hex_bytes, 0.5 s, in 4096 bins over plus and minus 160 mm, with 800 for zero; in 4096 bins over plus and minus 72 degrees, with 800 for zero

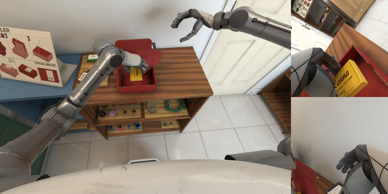R 152 345 569, -68 73 1, -44 -42 79, 60, tips 12 13 134, 25 89 135, 6 89 135, -11 90 131. L -54 530 501, 0 94 34, -100 3 -8, 59, tips 12 -13 134, 25 -88 135, 7 -89 135, -11 -83 131. Base. Camera 637, 0 85 53, 100 0 0

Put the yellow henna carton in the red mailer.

8008008008008008006BD8008008008008008008008008008008008008FF814AA680080080091D800800800800800800800800800800800800800800800
